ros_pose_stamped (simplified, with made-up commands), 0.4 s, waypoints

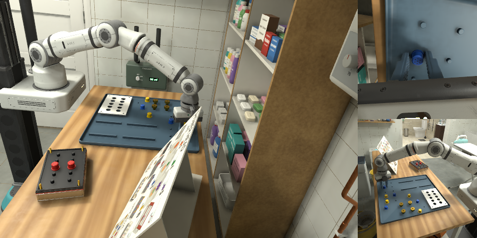R 723 -292 20, 0 0 -100, -97 -25 0, 29. Base. Camera 643 -1196 614, 4 86 -50, 99 1 10
pose: {position: {x: 0.7227, y: -0.2919, z: 0.0203}, orientation: {x: 0.790, y: -0.613, z: -0.001, w: 0.003}}
gripper: {position: 0.0286}
base: {forward: 0.0000, left: 0.0000, turn_left: 0.000}

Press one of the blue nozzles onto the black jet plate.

pose: {position: {x: 0.7224, y: -0.2918, z: 0.0200}, orientation: {x: 0.790, y: -0.613, z: 0.000, w: 0.003}}
gripper: {position: 0.0096}
